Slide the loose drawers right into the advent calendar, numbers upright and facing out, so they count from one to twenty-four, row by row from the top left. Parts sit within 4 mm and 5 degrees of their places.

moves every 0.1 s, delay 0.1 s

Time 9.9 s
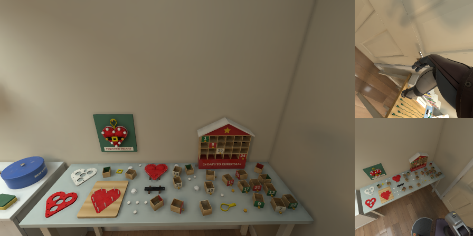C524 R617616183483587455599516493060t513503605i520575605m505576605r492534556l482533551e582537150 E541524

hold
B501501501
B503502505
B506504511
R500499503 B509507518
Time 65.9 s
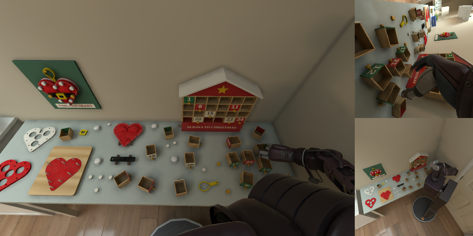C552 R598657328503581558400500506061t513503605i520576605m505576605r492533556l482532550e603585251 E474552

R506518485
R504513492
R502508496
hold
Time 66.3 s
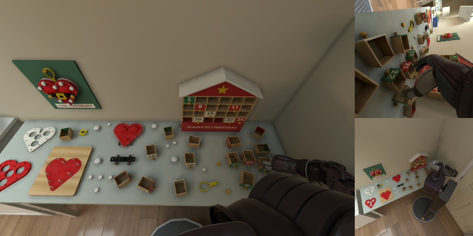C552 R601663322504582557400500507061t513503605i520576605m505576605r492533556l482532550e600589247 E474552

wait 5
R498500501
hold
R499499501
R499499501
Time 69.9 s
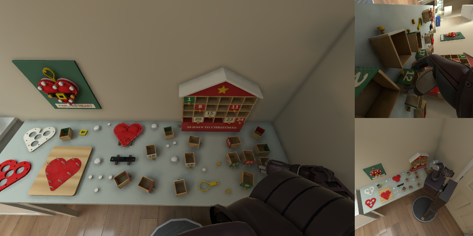C552 R601675322504582557400500507041t513512604i520566605m505566605r492533549l482533545e596597253 E474552

R483472518
R480464523500499500500
R479458529r500501499l500501499
R480455532500498500500e514476514
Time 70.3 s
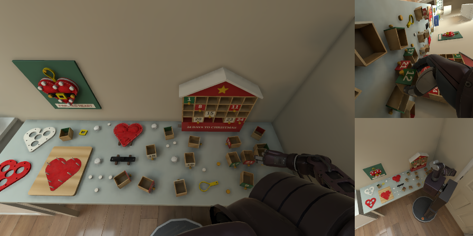C552 R595663330504582557400500506041t513512604i520566605m505566605r492534548l482534543e600591252 E474552

R482451532500497500500
R482449529500497500500
R478452529500497500500t502519497r499501499e508481517
R474457530e502494517
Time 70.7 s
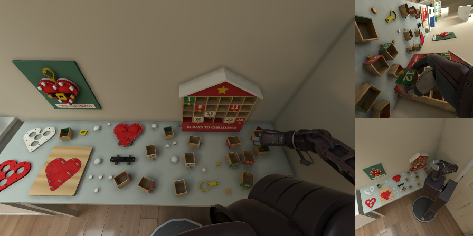C552 R587644342502582557400501503041t513512604i520566605m505566605r492535547l482535543e606579258 E474552

R476466533501498500500e499499523
R481476533
R488487529
R494493523
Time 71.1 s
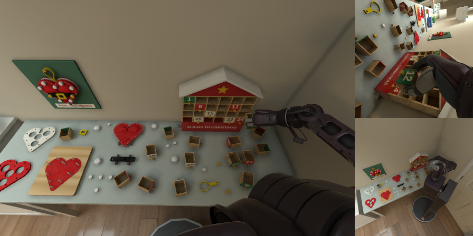C552 R579631355501582557400501500041t513512604i520565605m505566605r491536547l482535543e607576267 E474552

R497497515
R498499508
R499499503
hold
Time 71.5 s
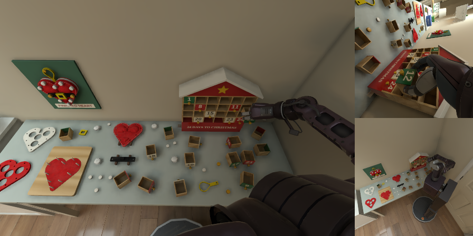C552 R578630360501582557400501500041t513512604i520565605m505566605r491536547l482535543e606574274 E474552

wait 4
R498500499
hold
R499500499
R499500499
hold
hold
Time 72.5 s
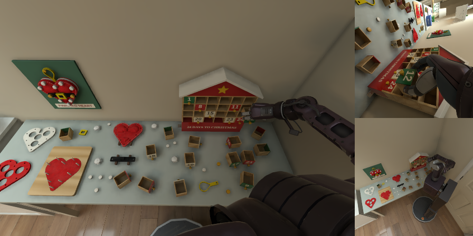C552 R578630360501582558400501500041t513512604i520565605m505566605r491536547l482535543e606574274 E474552

R499499501
R499499503500500501500
R499499505501500501500
R499499506501500501500
R499499506
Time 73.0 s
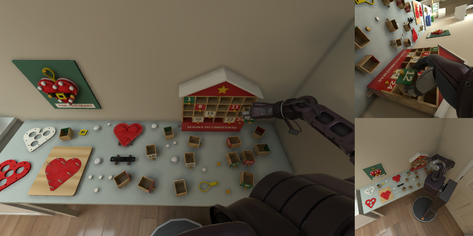C552 R578630361500582558400500501041t513512604i520565605m505566605r491536547l482535543e605575275 E474552

R499499506
R499500505
R499500505
R499499505
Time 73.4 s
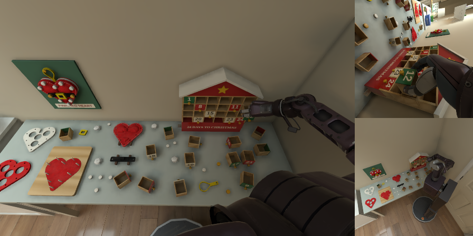C552 R578630364500581558400499500041t513512604i520565605m505566605r491536547l482535543e605575277 E474552

R499499505
R499499505
R499500505
R499499505
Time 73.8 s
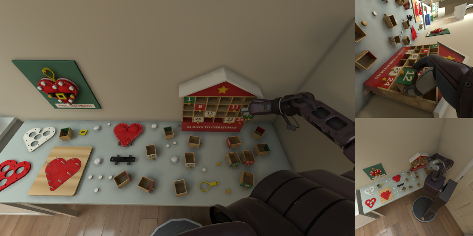C552 R578630366500581558400499501041t513512604i520565605m505566605r491536547l482535543e604575279 E474552

R499499505
R499499505t503520497i498491499
R499500505
R499499505
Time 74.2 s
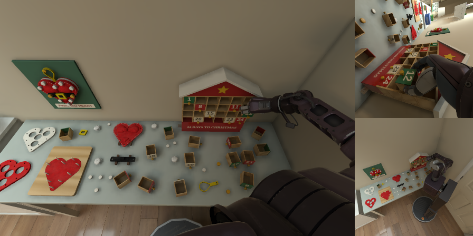C552 R578630368500581558400499500041t513512605i520566605m505566605r491536547l482535543e603574282 E474552

R499499505
R499499505t500519496i500489498
R499500504
hold
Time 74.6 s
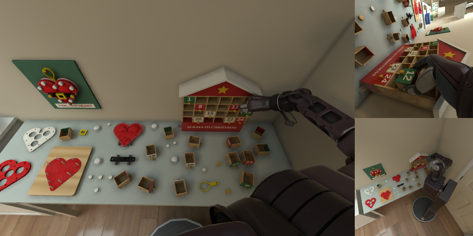C552 R578630370500581558400499500041t514513605i520566605m505566605r491536547l482535543e602574284 E474552

hold
R499499499
hold
Rt501513498i499494499m500494498
Rt500503500i500499500m500499500
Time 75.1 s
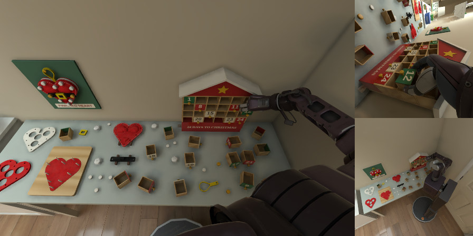C552 R578630371500581558400499500041t514512605i520566605m505566605r491536547l482535543e602574285 E474552

R499500499t500499500i500501500m500502500
Rt500497500i500503500m500504500
R499500498t500494500i500506500m500506500r500500501l500500501
R499499496t500491500i500509500m500508500r500499503l500499503
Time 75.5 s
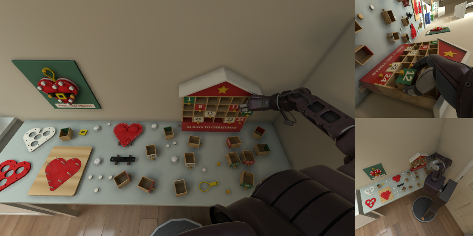C552 R578630371500581558400499500045t513510605i520568605m506568605r491536547l482535543e602574284 E474552

R499499492t499494500i500506500
R498500487502500500500m500503500r500499505l501498504
R498500482504500500500l500500503
R499500480507500499500r500500503
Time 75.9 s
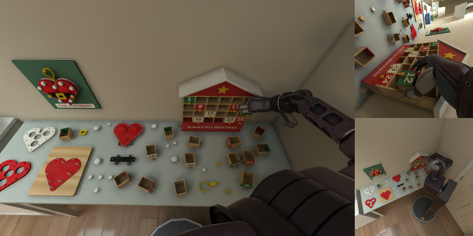C552 R578630368500581559400499500060t513503605i520575605m506576605r491535550l482534546e603575281 E474552

R502500483510500499500l500500501
R508501489511500499500r500500502l500500501
R513501495511500500500t500501500
R515502499511500500500l501500501
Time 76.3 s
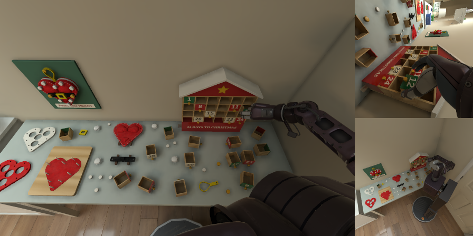C552 R580630362500573568400500501061t513502605i520575605m506576605r491535554l481534548e604579271 E474552

R513502502510500500500r500499501
R508501507506500499500
R503500512503500499500l500499501
R500499516
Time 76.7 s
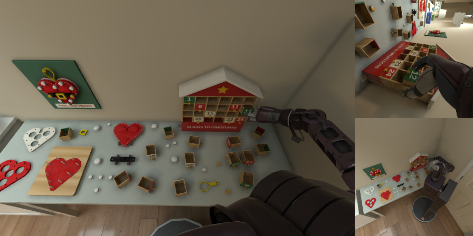C552 R585631363500564577400500500060t513503605i520575605m506576605r491534555l482534549e602586268 E474552

R499499516
R499500514
R499500511
R499499508
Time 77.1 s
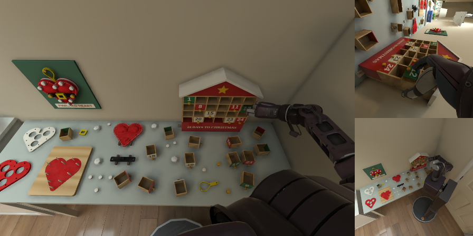C552 R585631369500563578400500500060t513503605i520575605m506576605r491534555l482533550e601586273 E474552

R499499505
hold
hold
R497500490m499500500
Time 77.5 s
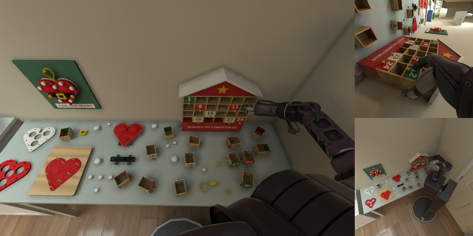C552 R586631372500563578400500500060t513503605i520575605m506575605r491534555l482533550e600586276 E474552

R493501478
R482504467498499500500
R471506464497499500500
R458509466496499500500
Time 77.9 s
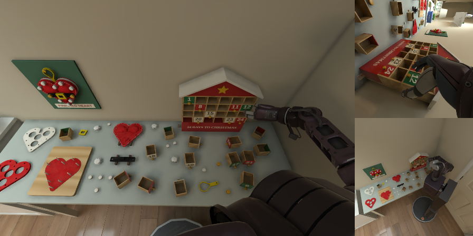C552 R583632364500564577400500500060t513503605i520575605m505575605r491534555l482533550e602585268 E474552

R449511471495499500500
R445513476495498500500e504491499
R445514478495498500500e505487510
R449514479495498500500e505481521
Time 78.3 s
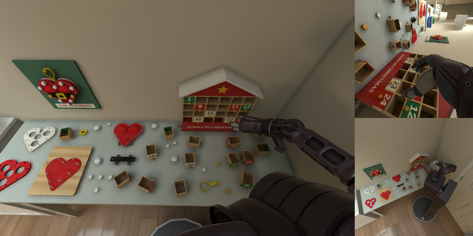C552 R565636352500568573400501499060t513503605i520575605m505575605r491534555l482533550e605581263 E474552

R456513481495498500500e504478529
R466510485496498501500e500490521
R473508488497499501500e496507507
R478506491497499500500
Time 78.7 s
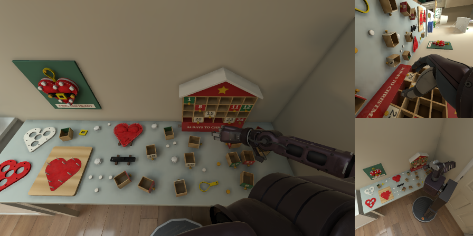C552 R547642344498573569400501496060t513503605i520575605m505575605r491534555l482533550e606574272 E474552

R480505491
R480506491498499500500
R479508490497499500500
R476509489496499500500
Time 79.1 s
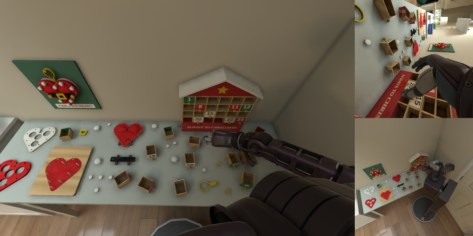C552 R539645340497575566400500495060t513503605i520575605m505575605r491534555l482533550e603584268 E474552

R472512487496499500500e485526493
R466516482496499500500e480531492
R460520478495498500500
R461524479495498500500
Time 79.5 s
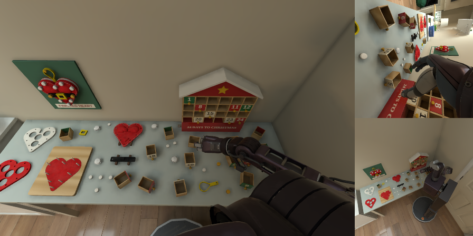C552 R529650335496578562400500494060t513503605i520575605m505575605r491534555l482533550e596596264 E474552

R467525483495498500500
R478524488
R488521493
R495515497
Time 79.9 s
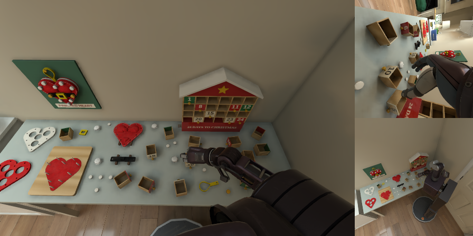C552 R516659328495582557400500491060t513503605i520575605m505575605r491534555l482533550e586607261 E474552

R498509499
Re500499503
R499501500
hold
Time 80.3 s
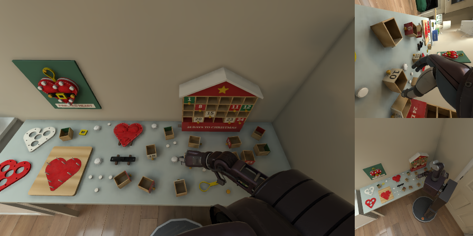C552 R515664327495582557400500491060t513503605i520575605m505575605r491534555l482533550e584609260 E474552

hold
R499510500
R499519501500500499500
R499524501
